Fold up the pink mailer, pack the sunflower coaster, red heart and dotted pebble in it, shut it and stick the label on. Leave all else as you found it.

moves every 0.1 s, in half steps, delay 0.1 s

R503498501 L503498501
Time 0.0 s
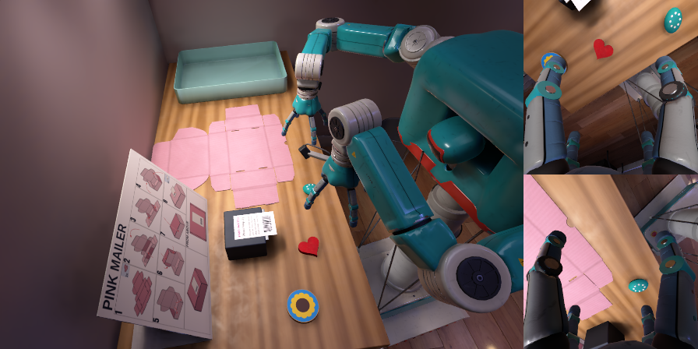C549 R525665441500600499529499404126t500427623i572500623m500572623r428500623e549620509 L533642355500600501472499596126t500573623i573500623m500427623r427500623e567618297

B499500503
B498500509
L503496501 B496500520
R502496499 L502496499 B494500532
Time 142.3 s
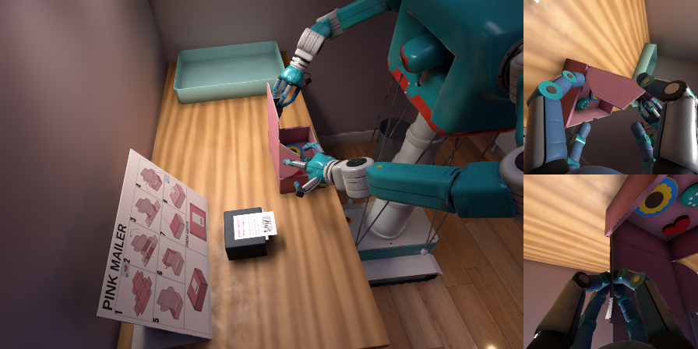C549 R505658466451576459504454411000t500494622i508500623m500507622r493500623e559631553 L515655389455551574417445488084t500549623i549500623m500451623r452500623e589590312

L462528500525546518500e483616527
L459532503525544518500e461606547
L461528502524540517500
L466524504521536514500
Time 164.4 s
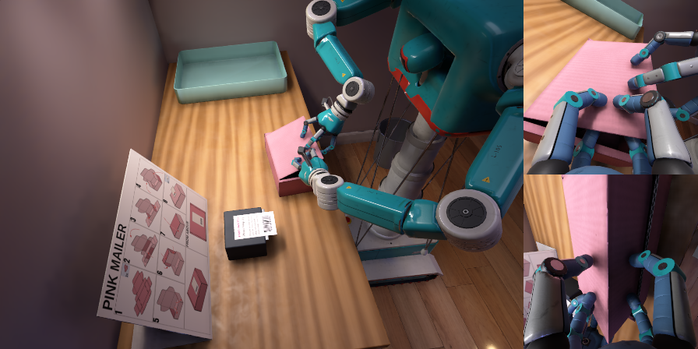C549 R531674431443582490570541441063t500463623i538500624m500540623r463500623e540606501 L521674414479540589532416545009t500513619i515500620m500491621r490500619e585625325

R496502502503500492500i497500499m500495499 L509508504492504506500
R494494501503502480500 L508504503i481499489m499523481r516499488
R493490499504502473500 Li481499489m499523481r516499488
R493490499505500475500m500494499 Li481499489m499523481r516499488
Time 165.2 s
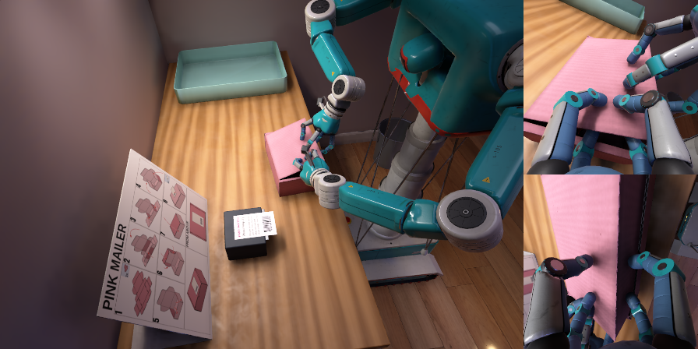C549 R531674431460591493576529442061t500463623i536500623m500537623r463500623e539605503 L521675415478541589535418546009t500513619i515500620m500491621r490500619e585625325

R498496501500500500500i501500500 Lt500495498i486499493m499518487r513499491
R498496501501500493500m500495499 Lt500498499i495499498m500507496r505499497
R497496499502500487500 Lt500501500i501500500m500499500r499500500
R496496500503502485500m500495499 Lt500502500i502500500m500498500r498500500
R498496501503502485500r501500500 Lt500503500i503500500m500497500r497500500
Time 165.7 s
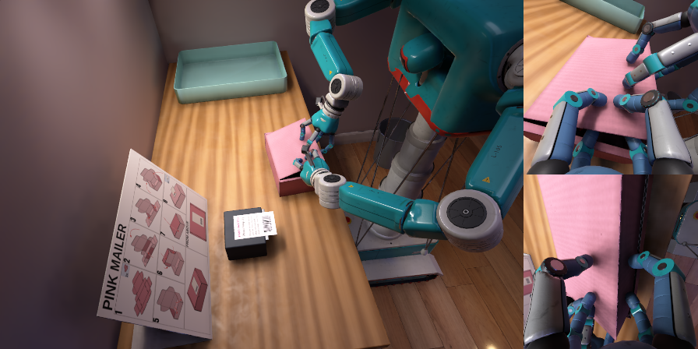C549 R531674431466594494578525443060t500463623i537500623m500536623r463500623e539604503 L522675415479541589535418546012t500514619i516500620m500489622r488500619e585625325

R498496501503500485500 Lt500504500i504500500m500497499r497500500
R500498500502500483500 L504498498i502500500r497500500
R500498500502500483500r502500501 L506496490t500503500m500498499
R500500500503500485500m500499500 L510496477t500501500
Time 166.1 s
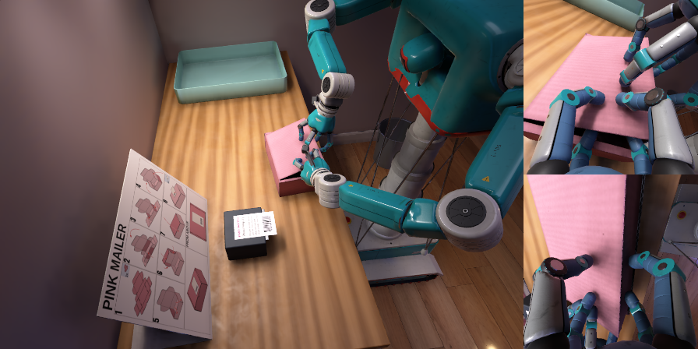C549 R530673431478598496581515443057t500463623i537500623m500534623r463500623e539604503 L522676414480542588535419547020t500519619i519500620m500485622r484500620e585624324

L518494461r500500499e522486477
R503502501503500496500 L523490449t500497500
Rm500501500 L520486440m500501500
L516484440t500502502i503500501m500492501r495500502
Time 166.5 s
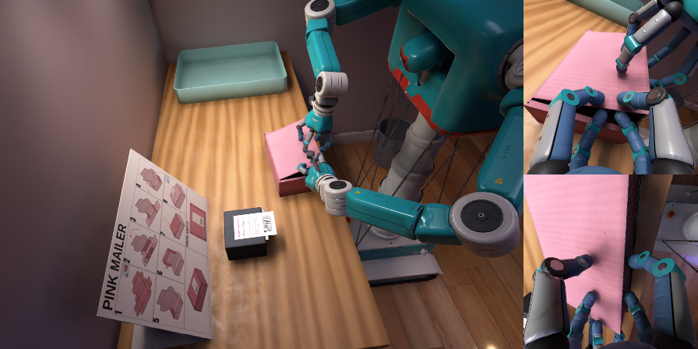C549 R530673430482598497581513443057t500463623i537500623m500534623r464500623e539604503 L526674405479542588535419547019t500518619i519500620m500485621r484500619e592621318

Rr501500500 L509486461t500505503i504500502m500491501r493500503
Rm500502500 Lt500506503i505500502m500491501r493500503
Lt500505502i504500502m500495501r495500502
hold
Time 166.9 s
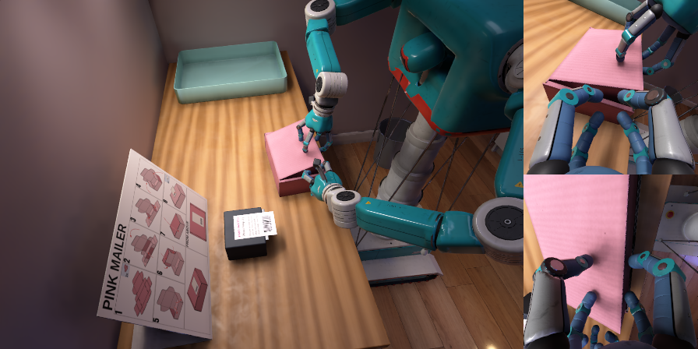C549 R530673430482598497581513443059t500463623i537500623m500536623r464500623e539604503 L527673398479542588535419547032t500522622i523500622m500477622r478500622e595619316

Lt500502501r498500501
L500498500
R503504501501500493500
R505510502504500482500
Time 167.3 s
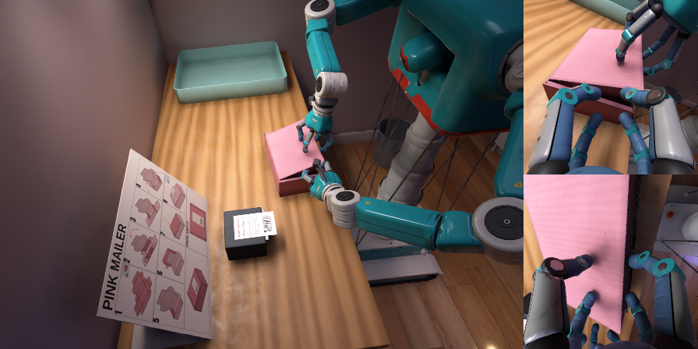C549 R530674431486599497582510443060t500463623i537500623m500536623r464500623e540605503 L527673399480542588535419547036t500525623i524500623m500475623r475500623e594619316

R508516503505500475500r500500499 Lr499500500
R508518503506500472500
R508520503505500475500
R507526501503498480500r502500500
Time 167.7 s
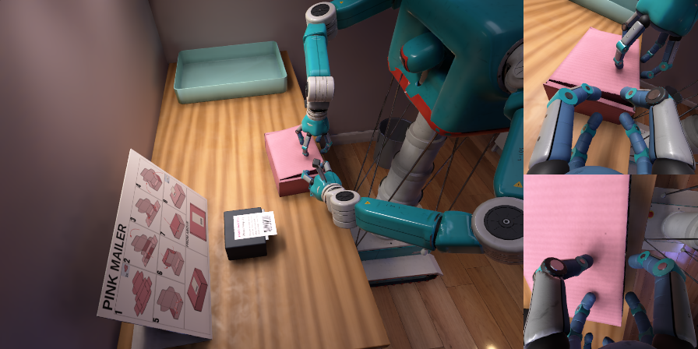C549 R532678431503600500582498443060t500463623i537500623m500536623r462500623e541608501 L527673399480542588535419547036t500525623i524500623m500475623r475500623e594619316

R505528502502498487500
R503522501
R503512501
Rr501500501
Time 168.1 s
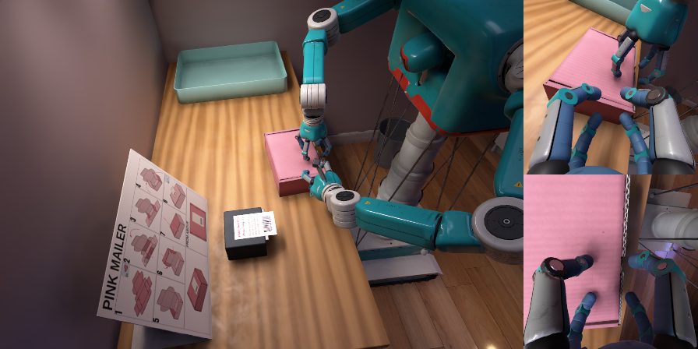C549 R532681431508600501583494444060t500463623i537500623m500536623r463500622e542611499 L527673399480542588535419547036t500525623i524500623m500475623r475500623e594619316

hold
hold
hold
Rr501500502e496504497 L502496499e500502496
Re496508500 Le498504492
